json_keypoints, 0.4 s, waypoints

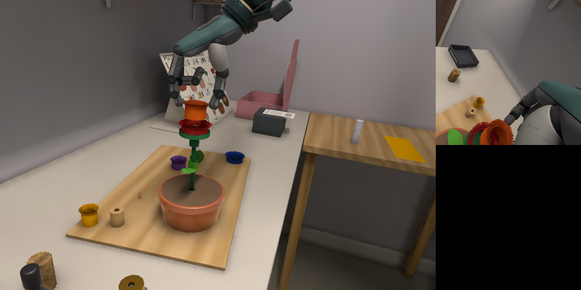R 362 342 1019, 1 1 -100, 68 73 1, 27, tips 15 17 125, 15 74 125, 6 44 72. Camera 9 661 1130, 63 -68 -37, -71 -70 7
{"arm": {"points": [360.3, 341.4, 1138.7, 345.9, 325.2, 1018.4, 377.7, 359.3, 1019.1], "thumb": [15.2, 17.3, 124.8], "index": [14.6, 74.3, 125.2], "middle": [6.4, 43.7, 71.9]}}

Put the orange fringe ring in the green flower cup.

{"arm": {"points": [359.4, 343.9, 1137.0, 345.4, 328.5, 1016.9, 374.2, 359.4, 1017.1], "thumb": [15.2, 20.0, 124.7], "index": [14.8, 72.7, 125.3], "middle": [6.4, 43.6, 72.4]}}
